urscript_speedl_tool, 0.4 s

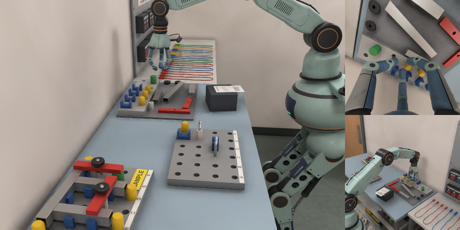R -56 387 1376, -2 100 3, -12 3 -99, 22, tips 0 -19 146, 16 10 146, -16 9 146. Base. Camera 1370, 0 41 91, 100 0 0

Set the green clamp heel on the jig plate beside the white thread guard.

speedl(in_tool([-0.084, -0.168, 0.073, 0.05, -0.01, -0.01]), a=5)
rq_move(214)
set_thumb([0.000, 0.000, 0.000])
set_index([0.000, 0.000, 0.000])
set_middle([0.000, 0.000, 0.000])
set_base([0.000, 0.000, 0.000])
